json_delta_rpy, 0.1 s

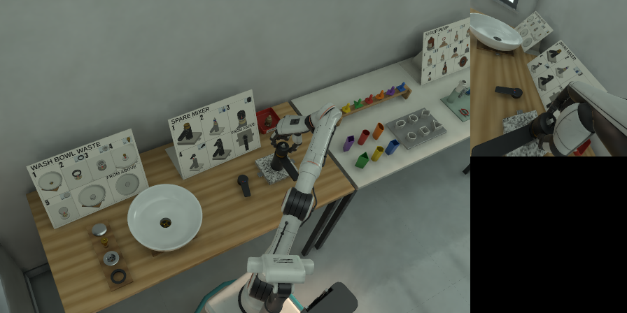R 474 -445 169, 0 0 -100, 84 55 0, 31, tips 21 31 176, 20 101 178, 9 64 89, -14 61 79, -31 60 72. Base. Camera -216 595 1752, 40 -43 -81, -62 -78 11

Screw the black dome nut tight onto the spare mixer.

{"arm": {"position": {"x": -0.1, "y": 0.0, "z": -2.3}, "grip": 0.11}}
